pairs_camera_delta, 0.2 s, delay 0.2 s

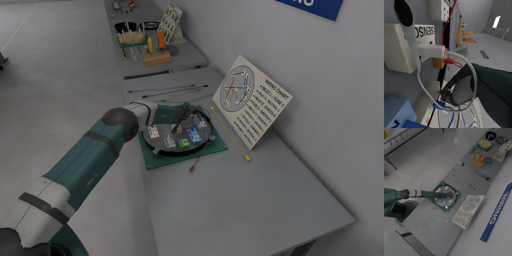R 28 -69 1166, 71 26 65, -34 -69 64, 0, tips 11 36 124, 16 56 126, 7 45 63. Base. Camera 766, 0 -76 -65

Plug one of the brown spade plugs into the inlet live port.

position x=+2 y=+8 z=+4 rotation rx=+4.9 ry=+0.0 rz=+4.0 thumb thumb_x=+8 thumb_y=+35 thumb_z=-17 index index_x=+7 index_y=-36 index_z=-20 middle middle_x=+0 middle_y=+0 middle_z=+1 | base forward=+0 left=+0 turn_left=+0.0
